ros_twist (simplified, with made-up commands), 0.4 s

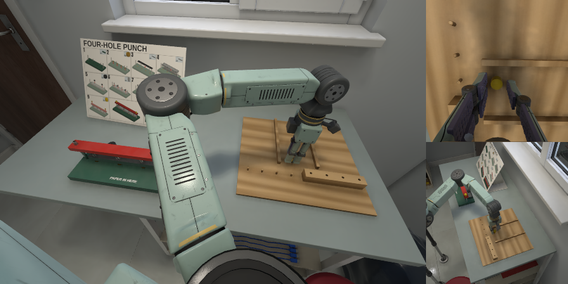R 688 -31 40, 0 0 -100, 96 28 0, 32. Base. Camera 228 35 505, 62 30 -73, 43 -90 0

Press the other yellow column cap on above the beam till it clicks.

twist: {linear: {x: -0.001, y: 0.000, z: -0.024}, angular: {x: 0.00, y: 0.00, z: 0.00}}
gripper: {position: 0.032}
cmd_vel: {linear: {x: 0.000, y: 0.000}, angular: {z: 0.000}}
